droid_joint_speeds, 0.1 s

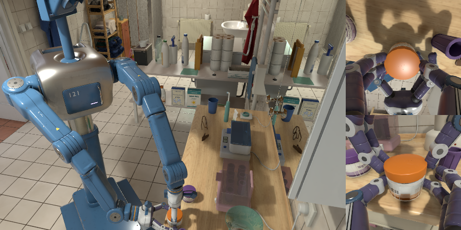R joints 68 -19 40 131 -53 -74, 644 160 824, 52 83 -21, 85 -53 0, 66, tips 0 -32 145, 12 63 147, -12 38 147. L joints 101 -7 57 2 -42 148, 653 163 859, 1 0 -100, 79 -61 0, 54, tips 0 35 145, 12 -35 146, -12 -38 146. Torso joints 821. Camera 1185 -177 1733, -72 45 -54, 54 84 -1

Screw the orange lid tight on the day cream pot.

[-0.01, 0.00, -0.01, 0.00, 0.01, 0.00, 0.59, 0.000, 0.000, 0.000, 0.000, 0.000, 0.000, 0.000, 0.000, 0.000, -0.02, 0.01, -0.02, 0.01, 0.01, -0.45, 0.69, 0.000, 0.000, 0.000, 0.000, 0.000, 0.000, 0.000, 0.000, 0.000, 0.000]
